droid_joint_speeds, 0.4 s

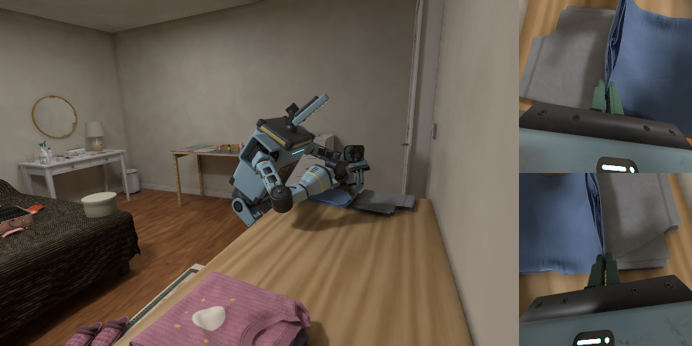R joints 84 41 -48 116 -105 74 143, 516 -99 870, 24 59 -77, 95 2 31, 5. L joints 83 43 -47 118 -106 75 145, 514 114 870, 27 -58 -77, -95 -2 -31, 5. Torso joints 331. Base. Camera 864 -1531 1333, -52 82 -24, 85 52 -4

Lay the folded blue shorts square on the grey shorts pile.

[0.22, -0.10, 0.05, -0.13, 0.13, 0.18, 0.05, 1.00, 0.21, -0.08, 0.07, -0.16, 0.19, 0.17, -0.05, 1.00, 0.000, 0.000, 0.000, 0.000]
